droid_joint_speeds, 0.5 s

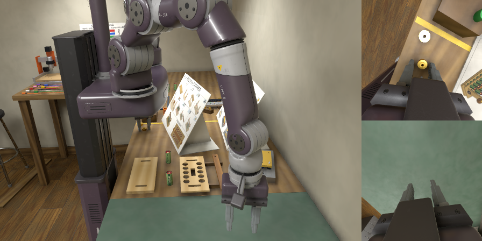R joints 49 47 25 89 0 19 -129, 322 -487 1012, 0 0 -100, 98 -17 0, 45. L joints 108 42 81 77 -2 -31 -2, -1 387 876, -5 20 -98, 97 25 0, 40. Torso joints 936. Base. Camera 188 -994 1488, 0 92 -39, 100 -2 -3

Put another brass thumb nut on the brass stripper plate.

[0.00, 0.00, 0.00, 0.00, 0.00, 0.00, 0.00, 0.53, 0.00, 0.02, 0.00, -0.02, 0.00, 0.00, 0.00, 0.57, 0.000, 0.000, 0.000, 0.000]
